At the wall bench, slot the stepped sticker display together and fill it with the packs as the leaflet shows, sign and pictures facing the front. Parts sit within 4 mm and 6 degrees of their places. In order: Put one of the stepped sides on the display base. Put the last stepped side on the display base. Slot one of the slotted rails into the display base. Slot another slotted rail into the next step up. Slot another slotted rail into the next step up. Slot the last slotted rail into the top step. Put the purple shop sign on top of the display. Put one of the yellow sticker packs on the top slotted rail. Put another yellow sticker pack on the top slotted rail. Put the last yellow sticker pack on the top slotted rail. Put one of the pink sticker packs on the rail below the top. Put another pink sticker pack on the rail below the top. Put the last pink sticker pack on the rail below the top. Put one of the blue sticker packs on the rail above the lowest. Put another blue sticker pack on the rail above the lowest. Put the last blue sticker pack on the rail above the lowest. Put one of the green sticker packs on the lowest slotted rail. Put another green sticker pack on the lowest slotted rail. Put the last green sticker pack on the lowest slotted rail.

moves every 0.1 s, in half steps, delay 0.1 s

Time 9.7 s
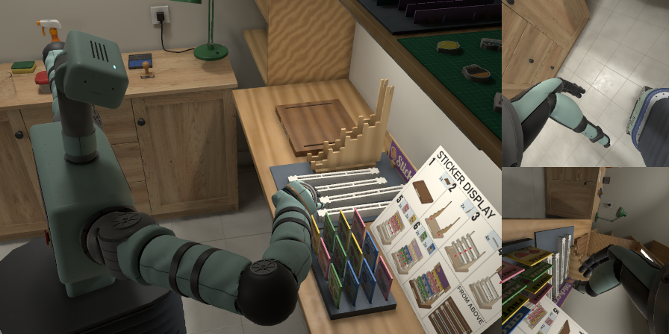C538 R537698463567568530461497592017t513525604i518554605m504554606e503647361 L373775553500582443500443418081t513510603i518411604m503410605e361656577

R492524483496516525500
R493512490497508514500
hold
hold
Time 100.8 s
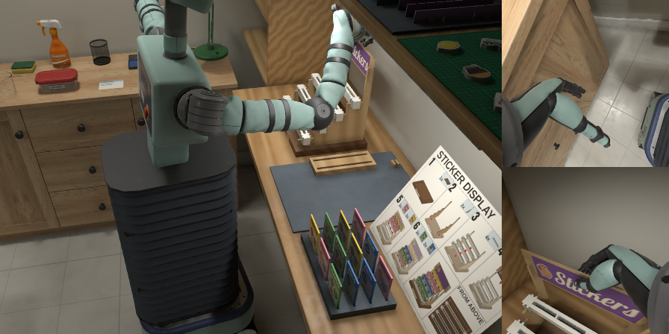C538 R586668622489578562598496522009t512528605i518550605m503550605e544680535 L417780675495590457481456412081t513510603i518411604m503410605e402663698

R496446493t501499500m501501500 L487514485535514485500e424550464
R494448473 L491512481533512486500e421550455
R490456450 L497510479529510487500e426548449
R484478423 L505504476530512486500
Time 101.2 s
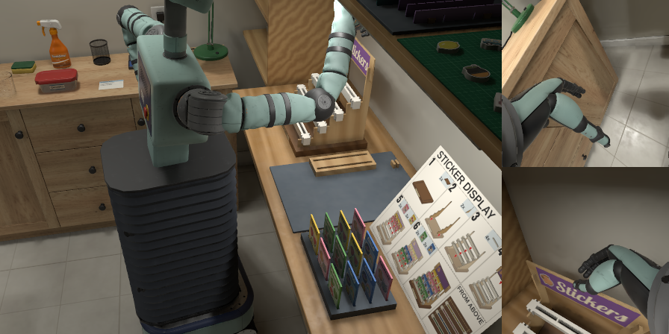C538 R586658620489578562598496522015t513526605i518553605m503553605e544674535 L414784674501598480469481407081t513510603i518411604m503410605e386673690

R479502400 L510498475533514486500
R478520393 L511494474533512486500
R478526390499498501500 L512492475533512486500
R478530393494496500500 L512492478533514486500
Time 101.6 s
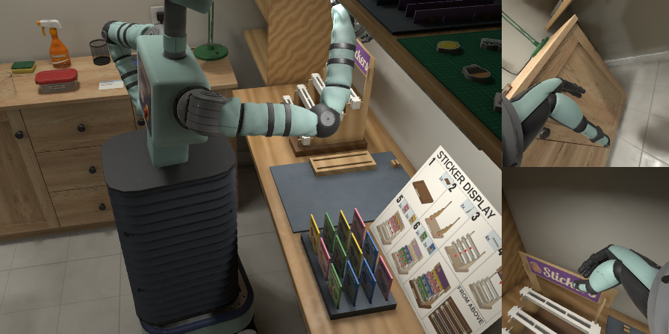C538 R581658598490577563598495521015t513526605i518553605m504553605e546682514 L417784669512599507459511409081t513510603i518411604m503410605e372686676

R478532396487496498500e484528412 L514492479533514486500
R476532397483494496500e480522416 L514492479533514486500
R476534397482494495500e473520414 L514490479533512486500
R479536397482494495500e467518414 L514490482532512484500
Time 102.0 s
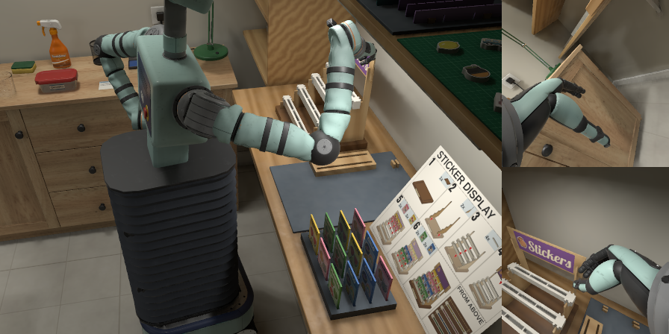C538 R577665578491582557597495524015t513526605i518553605m504553605e543686500 L420783666522594527453534419081t513510603i518411604m503410605e368692669

R480538399482494495500e461518416 L513492485529512487500
R479542400482494495500e457520420 L513494485522508491500
R479542400479494495500e451522426 L510496488513506494500
R480544401479494495500e445526431 L506498492
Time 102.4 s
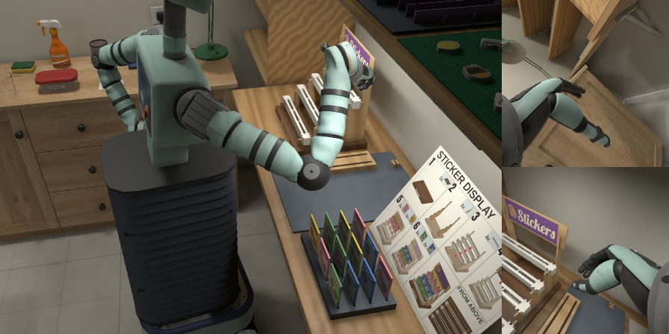C538 R573675552493589544596493529015t513526605i518553605m504553605e532693477 L424781663533583545451556433081t513510603i518411604m503410605e366700661

R480544401480494493500e440528438 L503498497501500499500
R482546403482494495500e439534445
R482548403480494493500e436538453 L499498501500500500500
R482550406480494493500e435540462
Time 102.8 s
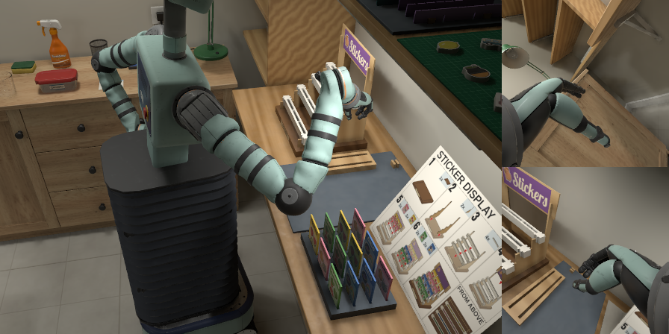C538 R569686530497595532594492534015t513526605i518553605m504553605e518701465 L425781662535582546451557434081t513510603i518411604m503410605e366701660

R482550406479494495500e435542470
R483552404479494495500e436544480
R483554407480496493500e435548489
R484556409480496493500e438550497
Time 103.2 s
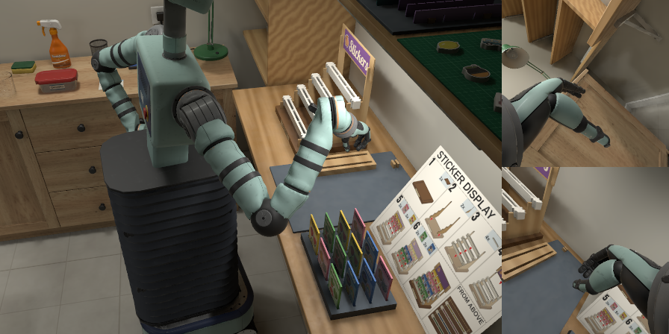C538 R566697509501598519592492539015t513526605i518553605m504553605e504712461 L425781662535582546451557434081t513510603i518411604m503410605e366701660

R484556409482494495500e442548504
R487560414483496496500e447548513 L500498500
R488562424483498496500e454550523
R491554451
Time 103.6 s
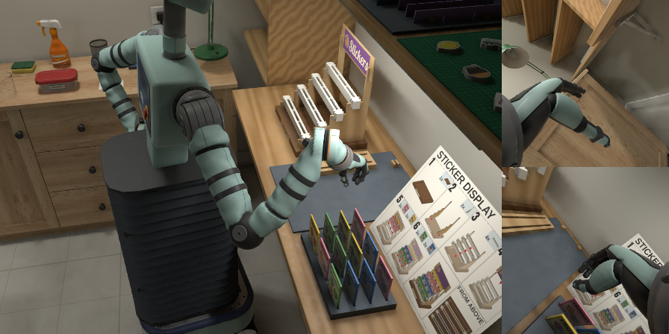C538 R563708491505600508590492543015t513526605i518553605m504553605e494720463 L424781662535582546451557434081t513510603i518411604m503410605e366701660

R495540477494500500500
R498522491
hold
hold
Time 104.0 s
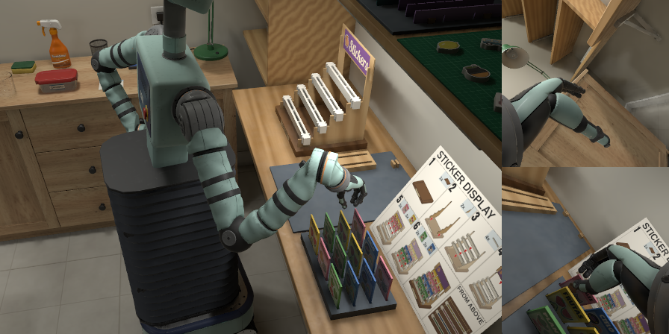C538 R562718484506600504590493544015t513526605i518553605m504553605e489727467 L425781662535582546451557434081t513510603i518411604m503410605e366701660

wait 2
R501498501
R501498504 L500498503
R501498504
hold
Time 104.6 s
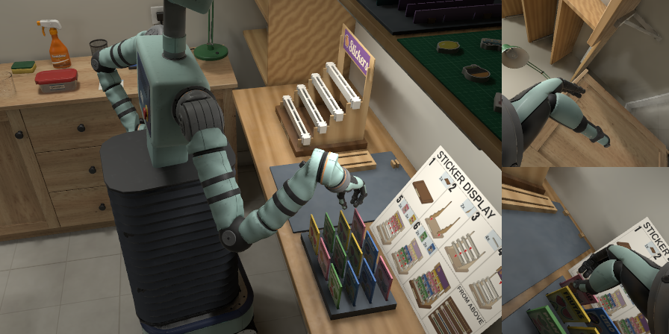C538 R562718484506600503590493544015t513526605i518553605m504553605e489727467 L425781662535582546451557434081t513510603i518411604m503410605e366701660

hold
hold
B502503492
B505510477
L500500503 B508518460
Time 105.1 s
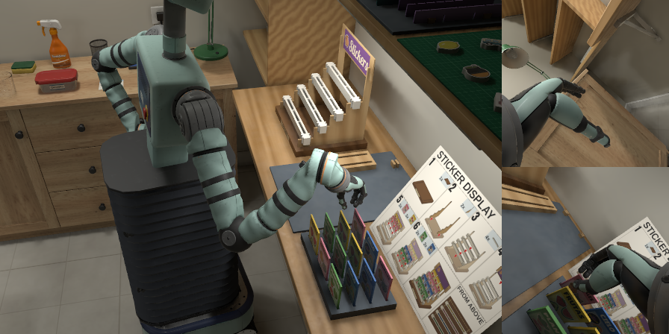C538 R561718483506600504591493542015t513526605i518553605m504553605e486727468 L426781663535582545450558436081t513510603i518411604m503410605e370701665

B511523447
B513525440
B513525441
B511522449
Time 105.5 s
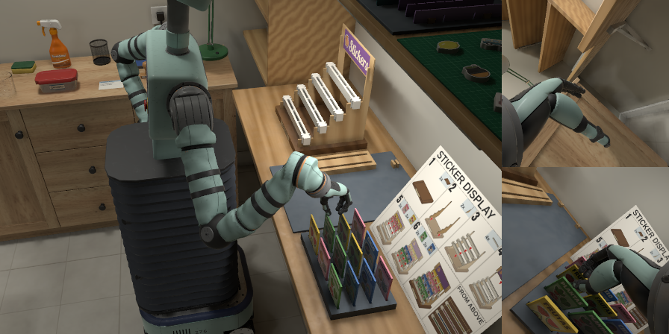C538 R547717476506600502596493527015t513526605i518553605m504553605e471727473 L444781676542582539440557444081t513510603i518411604m503410605e390701686

B508516462
B504508481
hold
hold
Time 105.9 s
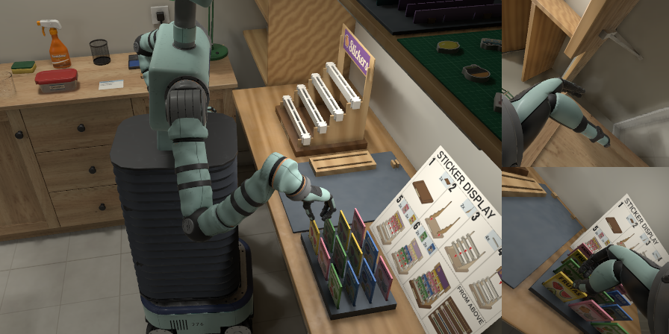C538 R540718473506600501598494518015t513526605i518553605m504553605e465727475 L455781681545582534435557450081t513510603i518411604m503410605e399701694

hold
hold
hold
hold
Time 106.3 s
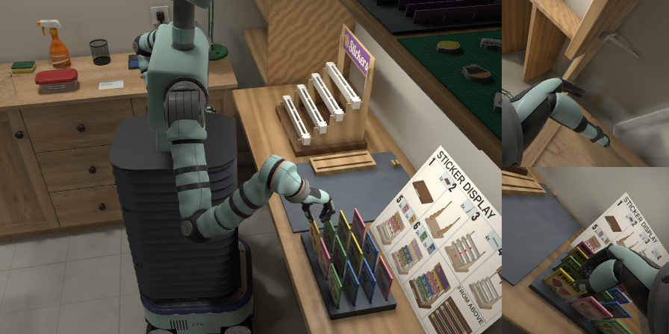C538 R539718472507600502598493518015t513526605i518553605m504553605e465727475 L455781680546582535435557450081t513510603i518411604m503410605e399701694

hold
hold
hold
hold
